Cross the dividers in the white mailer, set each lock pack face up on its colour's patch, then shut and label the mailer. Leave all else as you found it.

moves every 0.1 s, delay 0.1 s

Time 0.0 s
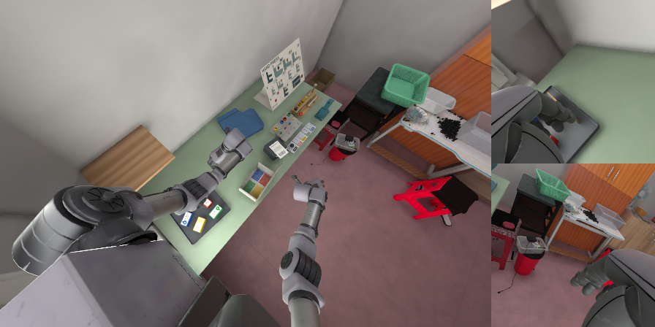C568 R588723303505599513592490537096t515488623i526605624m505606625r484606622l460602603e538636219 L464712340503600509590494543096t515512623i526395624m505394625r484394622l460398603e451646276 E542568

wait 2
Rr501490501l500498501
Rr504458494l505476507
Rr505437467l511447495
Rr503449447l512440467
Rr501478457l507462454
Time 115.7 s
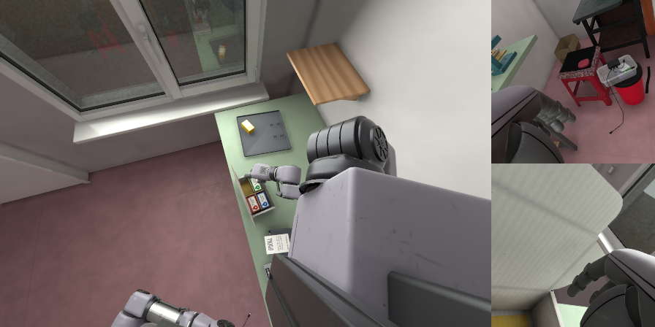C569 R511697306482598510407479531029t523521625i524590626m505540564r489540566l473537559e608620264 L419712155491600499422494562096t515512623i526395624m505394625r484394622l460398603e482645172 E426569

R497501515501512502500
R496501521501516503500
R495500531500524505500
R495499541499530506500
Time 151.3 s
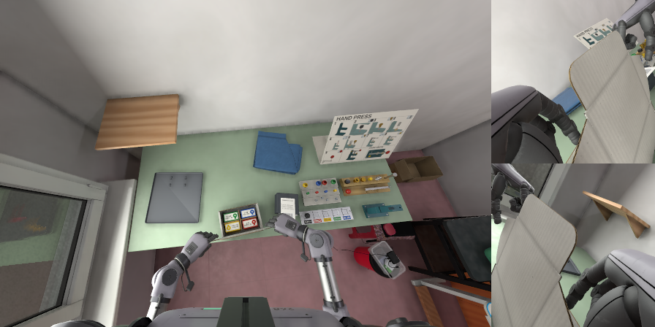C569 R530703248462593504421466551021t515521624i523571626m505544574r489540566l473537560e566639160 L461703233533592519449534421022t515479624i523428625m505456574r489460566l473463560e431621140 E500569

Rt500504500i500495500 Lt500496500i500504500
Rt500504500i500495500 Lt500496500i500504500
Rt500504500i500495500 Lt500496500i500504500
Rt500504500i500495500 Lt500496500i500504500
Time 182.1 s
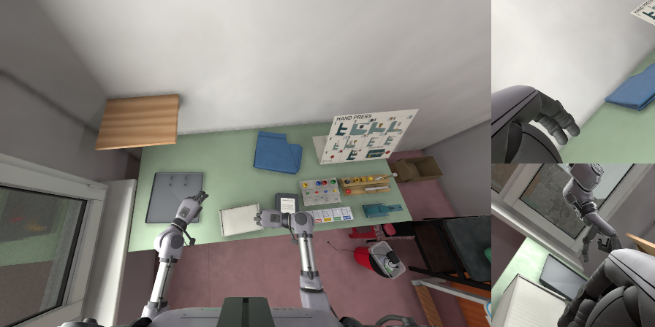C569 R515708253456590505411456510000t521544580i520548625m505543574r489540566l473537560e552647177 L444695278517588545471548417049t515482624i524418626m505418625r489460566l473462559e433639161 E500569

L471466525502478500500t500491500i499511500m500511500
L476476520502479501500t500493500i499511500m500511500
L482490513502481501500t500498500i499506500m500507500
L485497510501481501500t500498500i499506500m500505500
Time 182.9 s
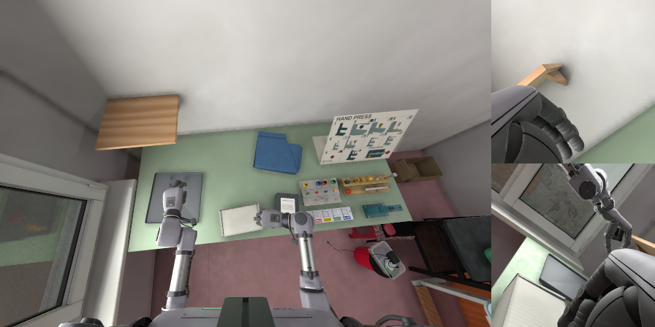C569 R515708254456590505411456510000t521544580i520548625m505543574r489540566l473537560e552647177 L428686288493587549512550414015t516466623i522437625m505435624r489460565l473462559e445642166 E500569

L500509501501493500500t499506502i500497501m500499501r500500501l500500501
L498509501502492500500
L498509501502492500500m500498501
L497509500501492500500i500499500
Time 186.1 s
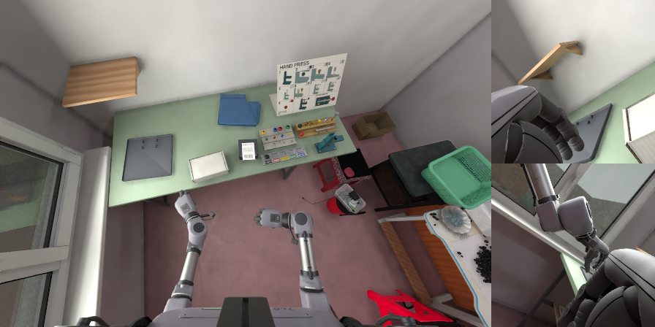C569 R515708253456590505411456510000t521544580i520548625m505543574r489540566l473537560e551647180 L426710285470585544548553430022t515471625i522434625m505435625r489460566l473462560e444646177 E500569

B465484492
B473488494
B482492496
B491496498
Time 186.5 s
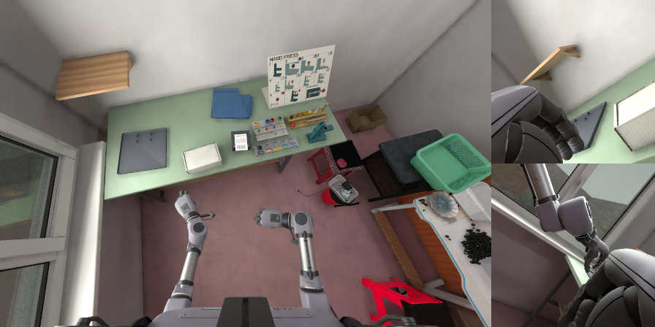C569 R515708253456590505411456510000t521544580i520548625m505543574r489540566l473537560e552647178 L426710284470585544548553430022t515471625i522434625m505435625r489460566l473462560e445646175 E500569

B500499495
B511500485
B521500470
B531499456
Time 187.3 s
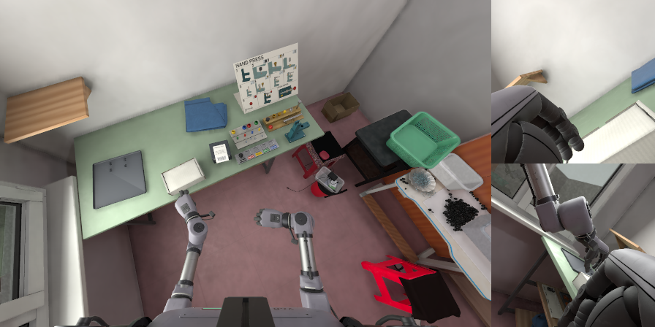C569 R515708253456590505411456510000t521544580i520548625m505543574r489540566l473537560e552647176 L426710285470585544548553430022t515471625i522434625m505435625r489460566l473462560e446646171 E500569

B549496427
B547497431
B543498438
B535498450
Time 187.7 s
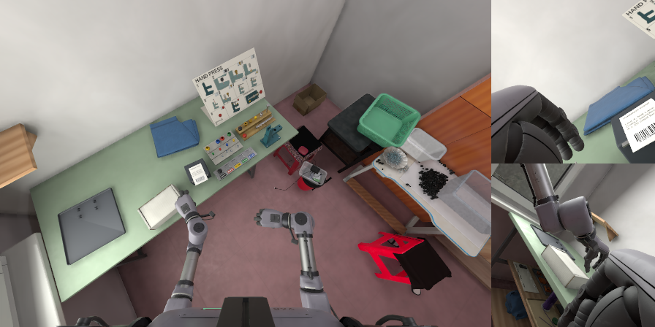C569 R515708254456590505411456510000t521544580i520548625m505543574r489540566l473537560e552647176 L426710285470585544548553430022t515471625i522434625m505435625r489460566l473462560e446646171 E500569

B526498462
B517499475
hold
hold
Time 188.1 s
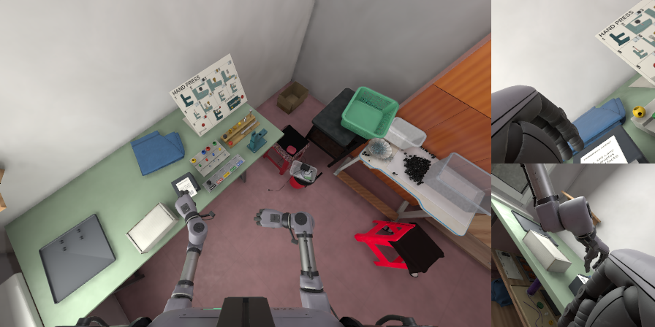C569 R515708254456590505411456510000t521544580i520548625m505543574r489540566l473537560e552647177 L426710285470585544548553430022t515471625i522434625m505435625r489460566l473462560e446646174 E500569

hold
hold
hold
hold
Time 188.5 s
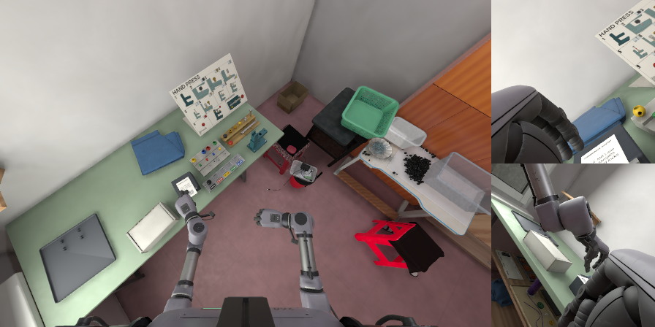C569 R515708253456590505411456510000t521544580i520548625m505543574r489540566l473537560e552647177 L426710285470585544548553430022t515471625i522434625m505435625r489460566l473462560e445646175 E500569

hold
L500502500
L501510499503500502500
L502520497506500505500
L502526496508500506500
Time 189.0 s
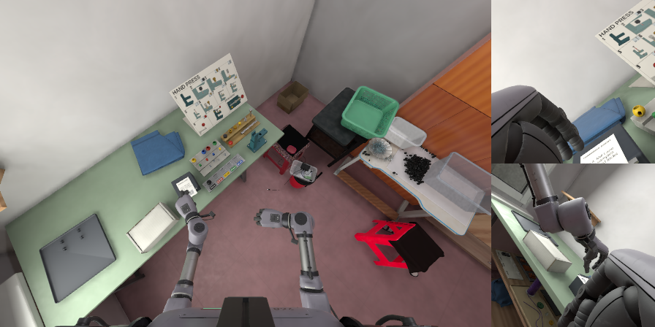C569 R515708254457590505411456510000t521544580i520548625m505543574r489540566l473537560e552647177 L426713284469583546547556432022t515471625i522434625m505435625r489460566l473462560e444647177 E500569

L502527497509500506500
L500522501508500505500
L498517504506500504500
L495510508503500502500
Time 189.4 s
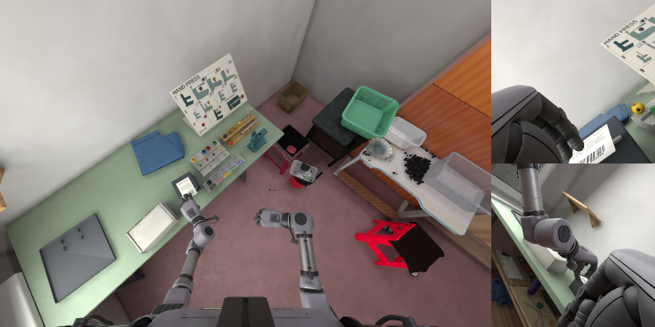C569 R515708253457590505411456510000t521544580i520548625m505543574r489540566l473537560e552647177 L427722284462574555542567439022t515471625i522434625m505435625r489460566l473462560e443649184 E500569

L493505510501500501500
L492503511501500501500
L492502510
L495501506501500500500
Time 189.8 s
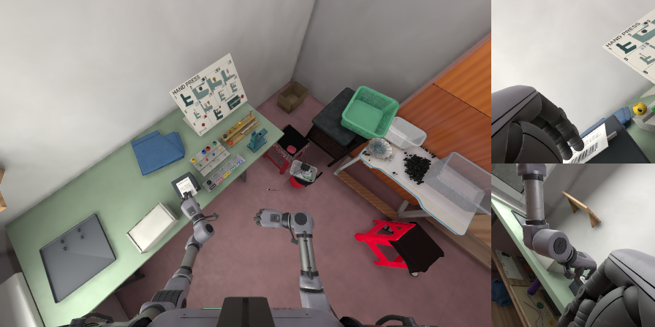C569 R515708253456590505411456510000t521544580i520548625m505543574r489540566l473537560e552647177 L423725289460571558540570441022t515471625i522434625m505435625r489460566l473462560e440650193 E500569

hold
hold
hold
hold
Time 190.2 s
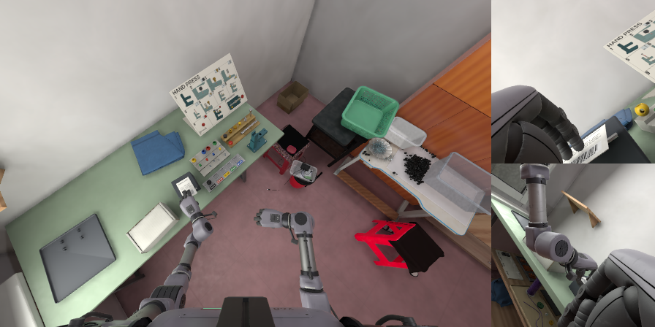C569 R515708253456590505411456510000t521544580i520548625m505543574r489540566l473537560e552647177 L423725290460571559540571442022t515471625i522434625m505435625r489460566l473462560e440650193 E500569

Lt500495500i500504500m500503500
Lt500494500i500505500m500505500
Lt500494500i500505500m500505500
Lt500494500i499505500m500505500
Lt500495500i499505500m500505500
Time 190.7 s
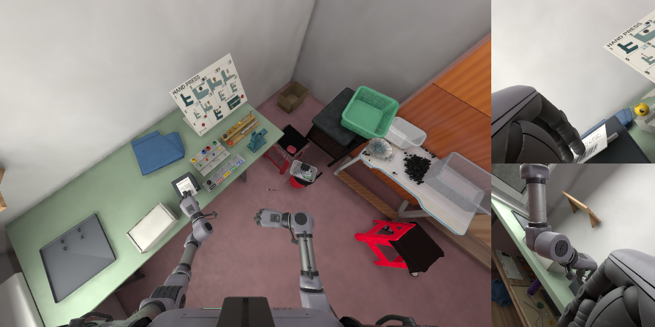C569 R515708253456590505411456510000t521544580i520548625m505543574r489540566l473537560e552647177 L423725290460571559540571442010t515465625i522440626m505440626r489460566l473462560e440650193 E500569

Lt500494500i499506500m500501500
Lt500496499i500502499m500502499
Lt501494498i500504499m500504498r500500499l500500499
Lt501492497i500505498m500505498r500500497l500500497
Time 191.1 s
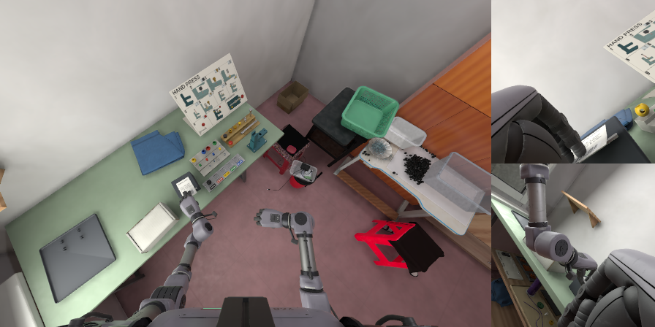C569 R515708253456590505411456510000t521544580i520548625m505543574r489540566l473537560e552647177 L423725289460570559540571442008t514463625i521441626m505440626r489460566l473462560e440650193 E500569

Lt501494498
L500498501i500505498m500505498r500500497l500500497
L499494502t501497499r500500497l500500498
L499489502i500505498l500500498
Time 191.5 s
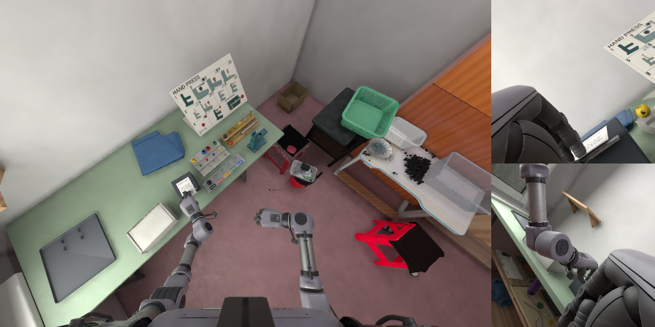C569 R515708253456590505411456510000t521544580i520548625m505543574r489540566l473537560e552647177 L423724290460570559540571442001t515459624i521443625m505443625r489460563l473462556e440650193 E500569

L499487503m500501500r500500497l500500498
L499485503m500501500r500499498l500499498
L498483504i500501500r500499498
L497480504r500499499l500499499
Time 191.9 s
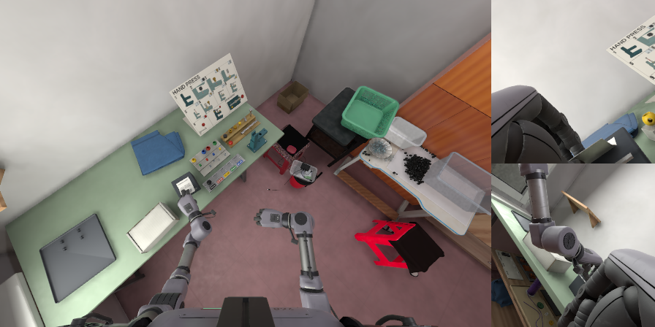C569 R515708253456590505411456510000t521544580i520548625m505543574r489540566l473537560e552647177 L422718291460571558540571442000t515459623i521445624m505444624r489460559l473462554e440650189 E500569

L497477503r500499499l500499499
L497473503t500498500i500501500
L498468503
L499467502i500502499
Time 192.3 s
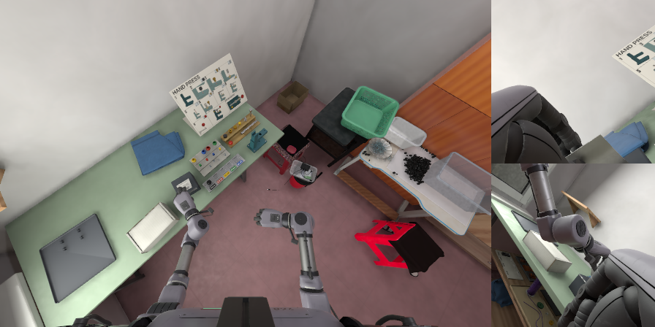C569 R515708253456590505411456510000t521544580i520548625m505543574r489540566l473537560e552647177 L421708292460571558540571442000t515458623i521445625m505445624r488458558l472461553e440648183 E500569

L500469501t500497499i500503499m500502499
L500478500
L500490500
hold
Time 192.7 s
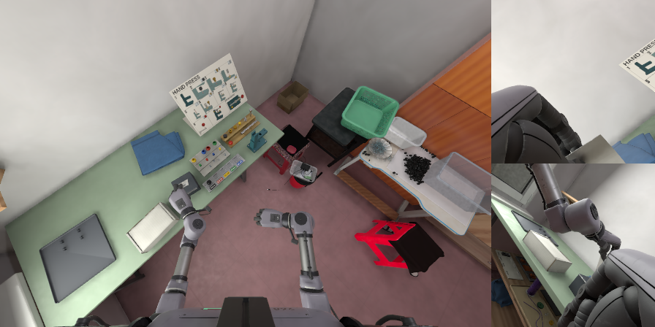C569 R515708253456590505411456510000t521544580i520548625m505543574r489540566l473537560e552647177 L421697293460571558540571442000t515458624i521446625m505445624r488458558l472461553e440647178 E500569

L500500500
hold
R501500506
R504500516500500501500 Lt499497499
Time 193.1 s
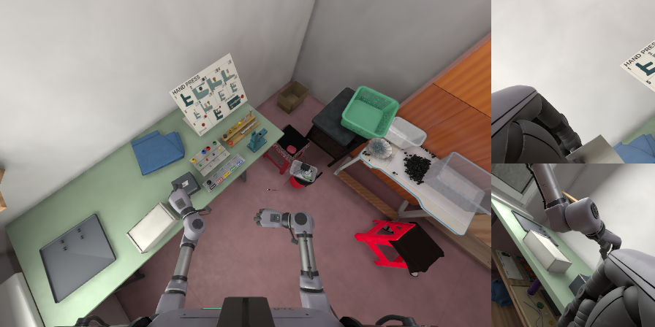C569 R515708254456590505411456510000t521544580i520548625m505543574r489540566l473537560e552647178 L421696293460571558540571442000t515458624i521446625m505445624r488458558l472461553e440647177 E500569

R507500528500499503500
R510500537501499504500 L500500501m500502499
R511500543501499504500 Lt500498499i500502499
R511500546500499504500
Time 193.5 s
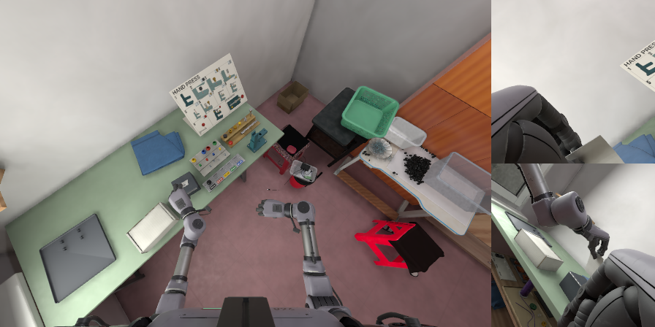C569 R518708266453588505413452509000t521544580i520548625m505543574r489540566l473537560e557650188 L421696293460571559540571442000t514458624i521446625m505445624r488458558l472461553e440647177 E500569

R510500545500499504500 Li500501500
R511500544501499504500
R510500538501499503500
R508500530500499502500
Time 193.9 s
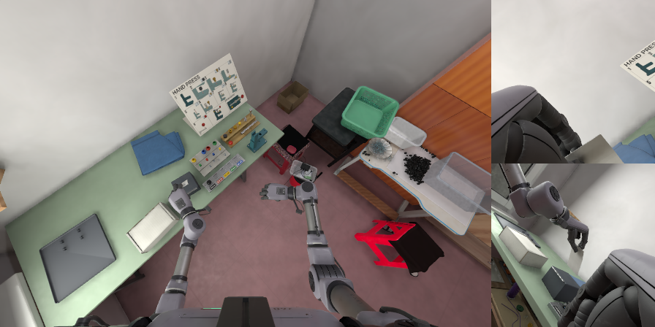C569 R523708287447585504416447507000t521544580i520548625m505543574r489540566l473537560e563650212 L421696293460571559540571442000t514459623i521446625m505446624r488458558l472461553e440647177 E500569

R504500518500500501500
R501500507
hold
R500500500500500500500 Lm500502499
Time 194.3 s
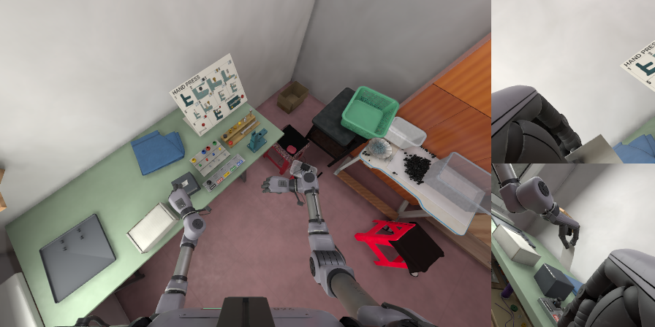C569 R524708291446584504416446506000t521544580i520548625m505543574r489540566l473537560e564649218 L421696293460571559540571442000t514459623i521446625m505446624r488458558l472461553e440647177 E500569

hold
hold
Li500502499 B500503503
B500510511
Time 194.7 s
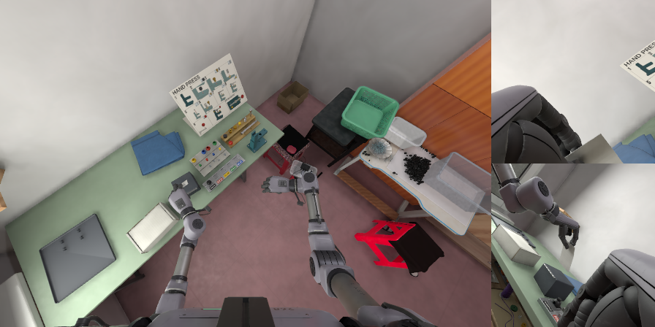C569 R524707291446584504416446506000t521544580i520548625m505543574r489540566l473537560e564649218 L421697293460571559540571442000t514459623i521446625m505446624r488458558l472461553e440647177 E500569

B500522524
B499534536
B499545547
B499553556
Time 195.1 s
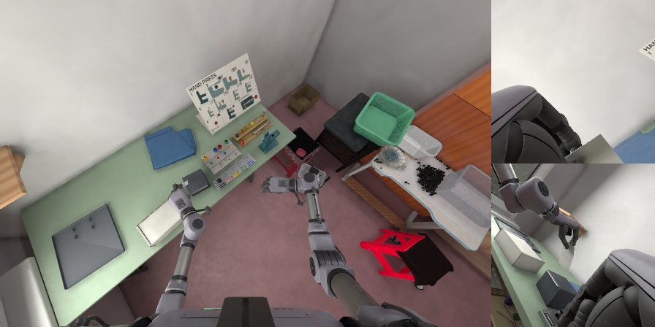C569 R524707292446584504416446506000t521544580i520548625m505543574r489540566l473537560e567649217 L421696293460571559540571442000t514459623i521446625m505446624r488458558l472461553e442647178 E500569

B498560564
B497565569
B497568572
B497568573
